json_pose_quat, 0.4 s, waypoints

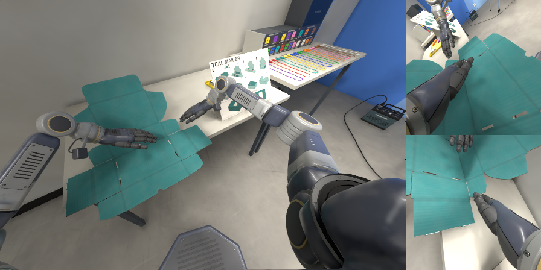R 610 -139 810, -2 -4 -100, 38 92 -5, 29, tips 55 104 74, 27 144 97, 4 153 102, -18 145 98, -40 123 85. L 484 178 838, -1 0 -100, -32 95 0, 29, tips 55 -104 74, 27 -144 97, 4 -153 102, -17 -144 97, -40 -123 85. Base. Camera 111 -21 1295, 64 -17 -75, -25 -97 0
{"right": {"position": [0.610, -0.139, 0.810], "rotation": [0.007, -0.194, -0.981, 0.024], "gripper": 0.029, "thumb": [0.055, 0.104, 0.074], "index": [0.027, 0.144, 0.097], "middle": [0.004, 0.153, 0.102], "ring": [-0.018, 0.145, 0.098], "little": [-0.040, 0.123, 0.085]}, "left": {"position": [0.484, 0.178, 0.838], "rotation": [0.005, 0.161, -0.987, 0.001], "gripper": 0.029, "thumb": [0.055, -0.104, 0.074], "index": [0.027, -0.144, 0.097], "middle": [0.004, -0.153, 0.102], "ring": [-0.017, -0.144, 0.097], "little": [-0.040, -0.123, 0.085]}, "base": [0.000, 0.000, 0.000]}

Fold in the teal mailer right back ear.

{"right": {"position": [0.650, -0.140, 0.797], "rotation": [0.004, -0.176, -0.984, 0.031], "thumb": [0.056, 0.104, 0.074], "middle": [0.004, 0.152, 0.103]}, "left": {"position": [0.484, 0.178, 0.836], "rotation": [0.002, 0.160, -0.987, 0.002], "gripper": 0.030, "thumb": [0.056, -0.104, 0.074]}}
